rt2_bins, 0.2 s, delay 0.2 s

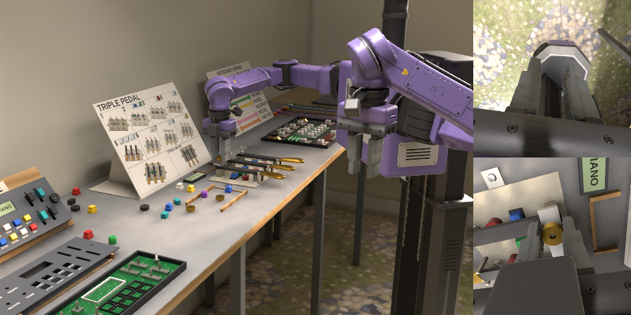R 450 -313 67, 0 0 -100, 76 -65 0, 25. L 308 442 264, 0 0 -100, 61 -79 0, 27. Base. Camera 736 1379 597, -19 -94 -30, -98 20 0

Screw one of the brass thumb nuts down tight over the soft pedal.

0 128 128 128 128 128 213 147 128 128 128 128 128 128 181 128 128 128
